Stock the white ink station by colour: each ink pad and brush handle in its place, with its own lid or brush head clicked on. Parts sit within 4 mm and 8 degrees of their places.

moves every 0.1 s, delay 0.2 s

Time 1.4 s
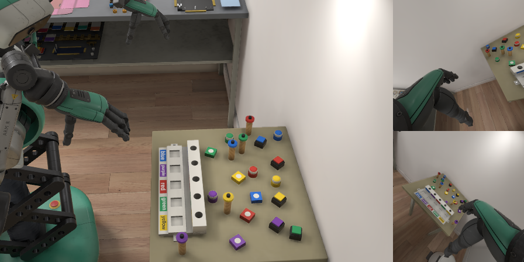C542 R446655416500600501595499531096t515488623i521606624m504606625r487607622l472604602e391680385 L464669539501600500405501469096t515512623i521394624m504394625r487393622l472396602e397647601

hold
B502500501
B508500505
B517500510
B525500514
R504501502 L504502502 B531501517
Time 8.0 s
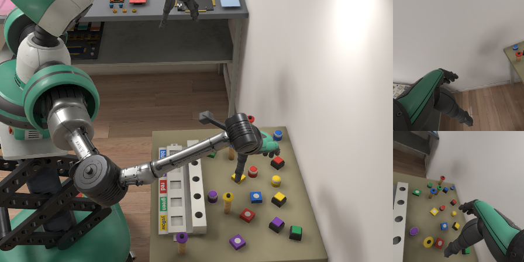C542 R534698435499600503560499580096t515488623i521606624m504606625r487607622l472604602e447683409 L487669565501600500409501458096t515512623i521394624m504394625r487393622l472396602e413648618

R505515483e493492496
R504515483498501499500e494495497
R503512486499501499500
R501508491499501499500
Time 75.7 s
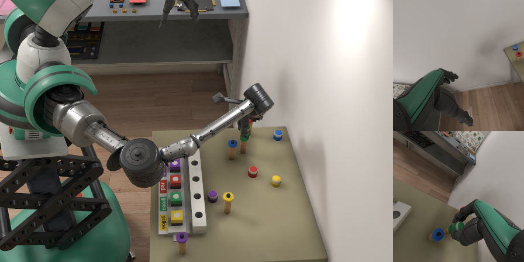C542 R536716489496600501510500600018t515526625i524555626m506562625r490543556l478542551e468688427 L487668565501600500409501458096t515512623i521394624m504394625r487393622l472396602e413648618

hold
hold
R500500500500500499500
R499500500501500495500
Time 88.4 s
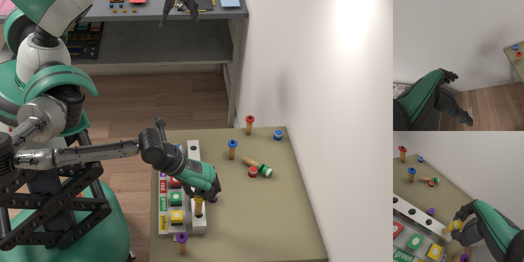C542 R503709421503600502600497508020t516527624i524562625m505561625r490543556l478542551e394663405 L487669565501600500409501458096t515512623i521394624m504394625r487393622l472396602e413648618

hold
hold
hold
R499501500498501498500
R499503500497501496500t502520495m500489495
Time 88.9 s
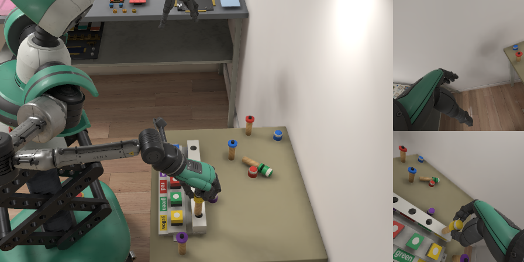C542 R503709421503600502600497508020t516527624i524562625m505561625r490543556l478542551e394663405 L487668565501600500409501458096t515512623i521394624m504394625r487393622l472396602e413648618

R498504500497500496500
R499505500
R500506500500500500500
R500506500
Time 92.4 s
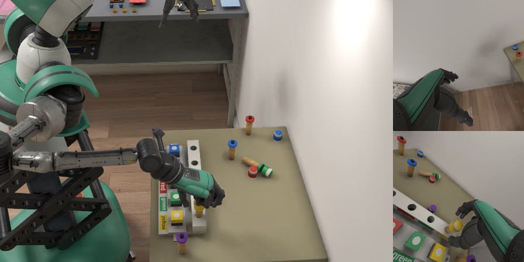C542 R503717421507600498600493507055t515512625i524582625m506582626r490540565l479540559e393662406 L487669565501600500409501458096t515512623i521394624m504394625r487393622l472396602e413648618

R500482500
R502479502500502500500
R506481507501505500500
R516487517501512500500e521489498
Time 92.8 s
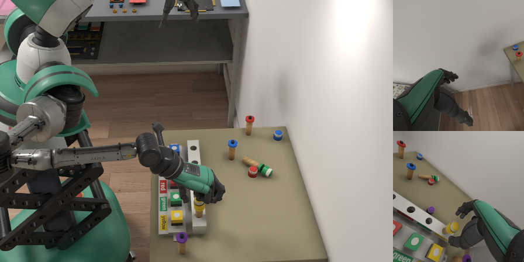C542 R503712421507600498600493507055t515512625i524582625m506582626r490540566l478539560e392662406 L487669565501600500409501458096t515512623i521394624m504394625r487393622l472396602e413648618

R527493528502520501500
R534499536502525501500
R538503540502528500500
R539506541502529499500
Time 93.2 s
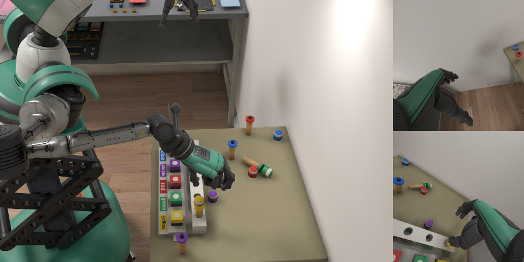C542 R509707428506600499599494490055t515512625i524582625m506582626r490540566l478539560e401657405 L487668565501600500409501458096t515512623i521394624m504394625r487393622l472396602e413648618

R538509540503528499500
R532510534502524498500
R526511527502520498500
R523511523502518498500
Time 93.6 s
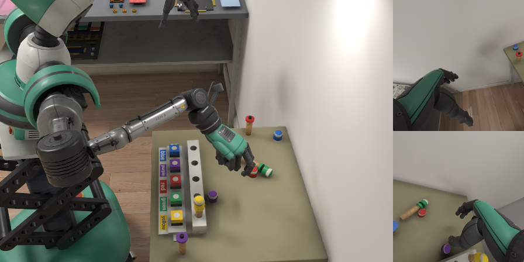C542 R527710447506600501585495447055t515512625i524582625m506582626r490540566l478539560e432662406 L487669565501600500409501457096t515512623i521394624m504394625r487393622l472396602e413648618

R524517524502518499500
R526525529502520499500
R521528527501516499500
R513526518499509499500
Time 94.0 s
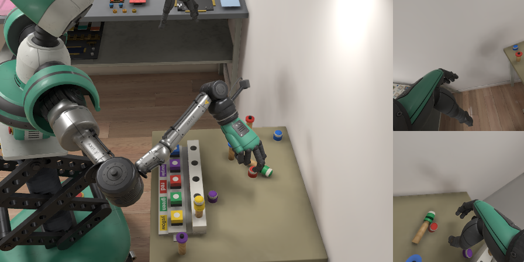C542 R537717457507600503566497425055t515512625i524582625m506582626r490540566l478539560e456692416 L487669565501600500409501458096t515512623i521394624m504394625r487393622l472396602e413648618

R506520508499504499500e505507508
R502512503
R500506500
R500502500500500500500
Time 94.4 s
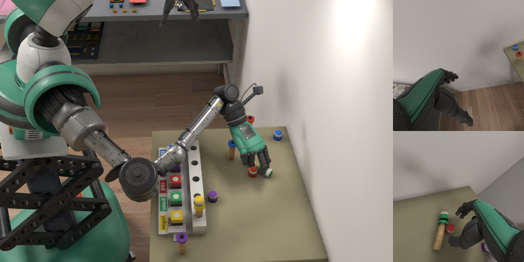C542 R542727464508600501556497417055t515512625i524582625m506582626r490540566l478539560e465704428 L487669565501600500409501458096t515512623i521394624m504394625r487393622l472396602e413648618

hold
hold
R500506500t500501500i500499500m501498500
R500512500501499501500t500505500i500495500m501494500
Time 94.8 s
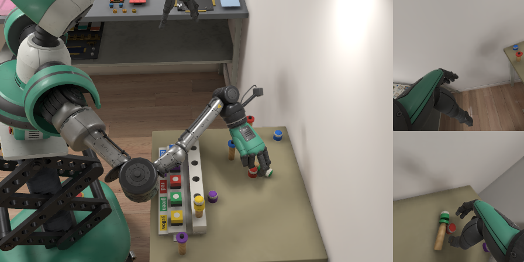C542 R543728464508600501555497417055t515512625i524582625m506582626r490540566l478539560e465704427 L487669565501600500409501458096t515512623i521394624m504394625r487393622l472396602e413648618

R500516501
R499516500i500495500m500494500
R499513500t500504500i500495500m500494500
R500508500t500504500i500495500m500494500
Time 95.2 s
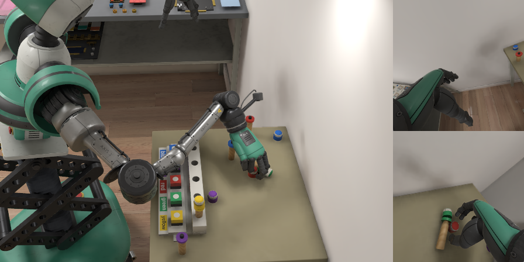C542 R543733464507600502556498417046t515516625i524578625m507576626r490540566l478539560e464705427 L487669565501600500409501458096t515512623i521394624m504394625r487393622l472396602e413648618

R500504500t500504500i500495500m500494500
Rt500505500i500495500m500494500
Rt500505500i500495500m500494500
Rt499506500i500495500m500494500
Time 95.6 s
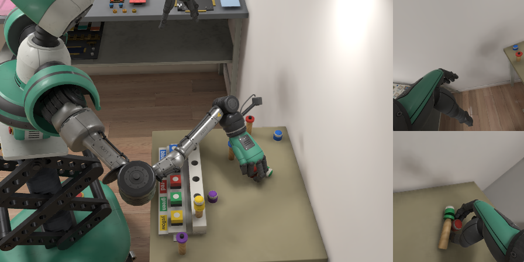C542 R543736464507600502556498417035t516520625i524571625m507569626r490540566l478539560e463706427 L487669565501600500409501458096t515512623i521394624m504394625r487393622l472396602e413648618

Rt499506500i500495500m500494500
R500500500t500506500i500495500m500494500
Rt500501499i500495500m500499499
Rt500504499i500499500m500497499
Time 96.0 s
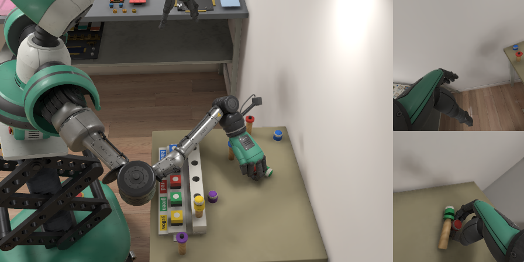C542 R543736464507600502556498417024t515525625i524565626m507563626r490540566l478539560e463706427 L487669565501600500409501458096t515512623i521394624m504394625r487393622l472396602e413648618

Rt501512497i499496498m499494497r500500499l500500499
Rt502521495i498493498m499490497r500500497l501500497
Rt502526492i498490497m499488495
Rt502524493r500500497l501501497
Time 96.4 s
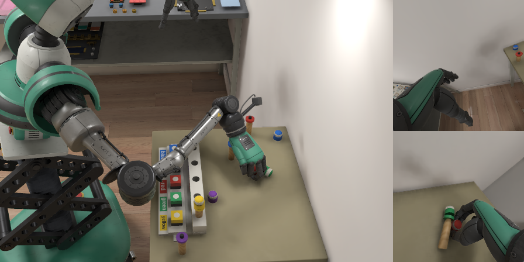C542 R543736464507600502556498417022t515526625i524564625m506562626r490540565l478539559e463706427 L487669565501600500409501458096t515512623i521394624m504394625r487393622l472396602e413648618

Ri499489496r500500497l501501497
Rr500500497
Rr500500497l500500498
Rt501523493r500500497l500500498
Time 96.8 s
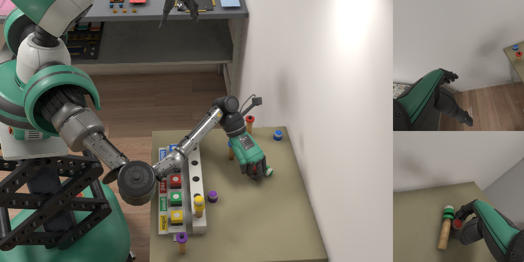C542 R543736464507600502556498417020t515528625i524564625m506561626r490540561l479540555e463706427 L487669565501600500409501458096t515512623i521394624m504394625r487393622l472396602e413648618

hold
Rr500501498l500501498
hold
hold
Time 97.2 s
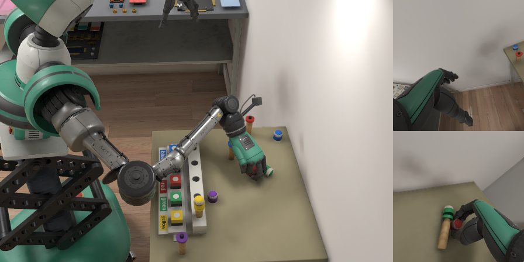C542 R543736464507600502556498417020t515528625i524563625m506561626r490540559l479540553e463706427 L487669565501600500409501458096t515512623i521394624m504394625r487393622l472396602e413648618

Rr499501499l500501499
R500499500
R500498500
R500496500r500502499
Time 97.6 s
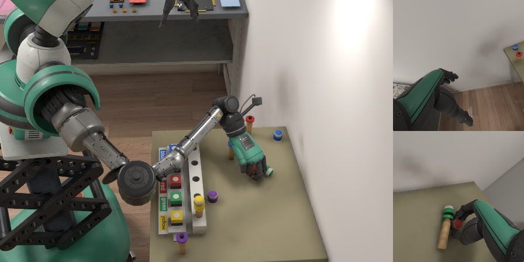C542 R543736464507600502556498417020t515528625i524563625m506561626r490541557l478541551e463706427 L487669565501600500409501458096t515512623i521394624m504394625r487393622l472396602e413648618

R500493500
R499487500
R499478501
R500469504500499500500
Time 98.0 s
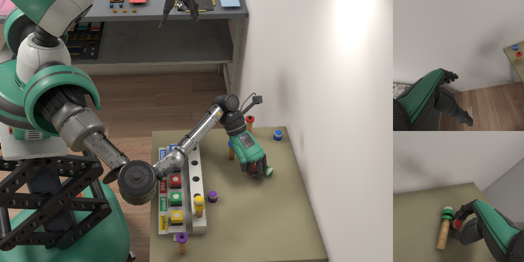C542 R543734464507600502556498417020t514528625i524563625m506561626r490543556l478542551e464706427 L487669565501600500409501458096t515512623i521394624m504394625r487393622l472396602e413648618

R501461509500497500500
R501460514500495500500e512490510
R500470518500494500500e511488509
R500482522500492500500e509491508
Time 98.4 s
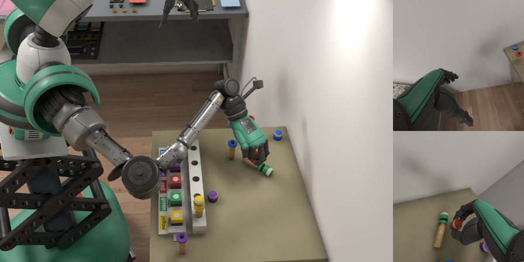C542 R543721467507600503559498419020t514528625i524563625m506561626r490543556l478542551e467704429 L487669565501600500409501458096t515512623i521394624m504394625r487393622l472396602e413648618

R501493530500489500500e510498512
R502498539500487500500
R502500547500485500500
R502500550500483499500
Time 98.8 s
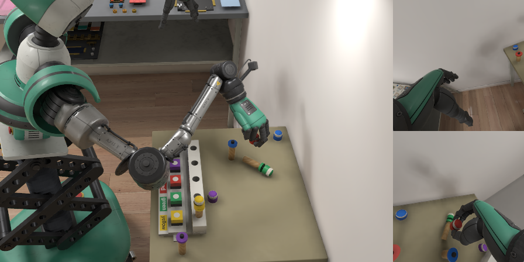C542 R543714478507600503569498428020t514528625i524563625m506561626r490543556l478542551e471701434 L487669565501600500409501458096t515512623i521394624m504394625r487393622l472396602e413648618

R501500550500482499500
R501500546501484500500
R501501536501487500500t503523493i497489497
R501501524500491500500
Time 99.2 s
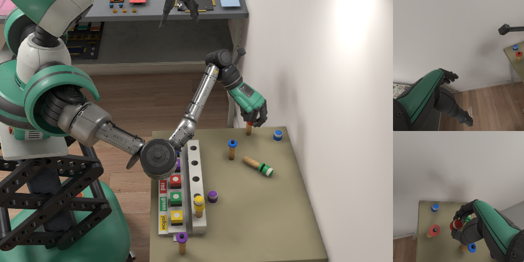C542 R543714499506600505585497447020t514528625i524563625m506561626r490543556l478542551e476703444 L487669565501600500409501458096t515512623i521394624m504394625r487393622l472396602e413648618

R501503512
R500504504
R499503500501500499500
Re499498496
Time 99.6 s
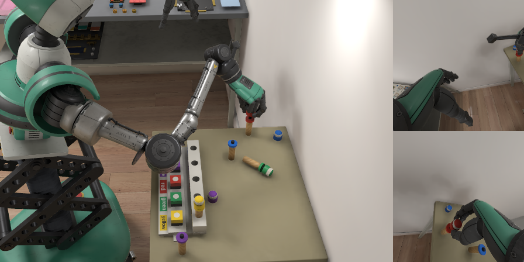C542 R544715508505600505590497456020t515527625i523564625m506561626r490543556l478542551e478704450 L487669565501600500409501458096t515512623i521394624m504394625r487393622l472396602e413648618

hold
hold
R500503499502500499500t502526491i499487495m500487494
R500506499504500497500t502529490i498485495m500486494
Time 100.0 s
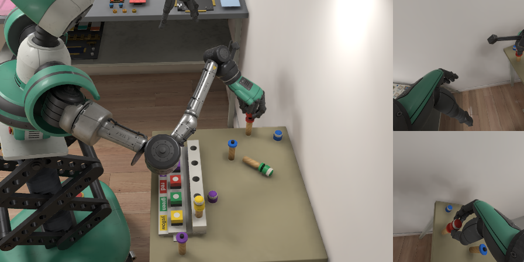C542 R544716508506600506590497456020t515527625i523564625m506561626r490543556l478542551e478704449 L487669565501600500409501458096t515512623i521394624m504394625r487393622l472396602e413648618

R500507499504500497500t502529489
R499507500
R499508500
R500510500
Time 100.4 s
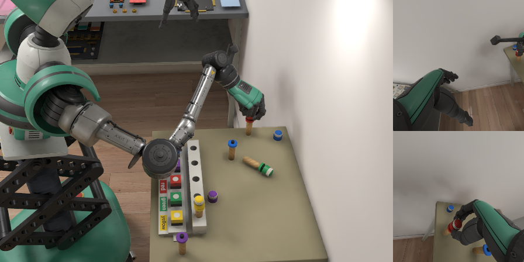C542 R544718508510599510590496456020t515528625i523563625m507562626r490543556l478542551e476705447 L487669565501600500409501458096t515512623i521394624m504394625r487393622l472396602e413648618

R500512500
R500514500
hold
R501512500t503529489i498486495m498485493
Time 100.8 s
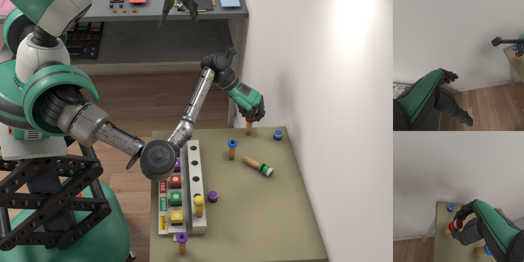C542 R544719508511599511590495456019t515528624i523564625m507562626r490543556l478542551e476706446 L486668565501600500409501458096t515512623i521394624m504394625r487393622l472396602e413648618

hold
hold
R500505500t503528490i498487496
R500499500t503526491i498488496m500487494
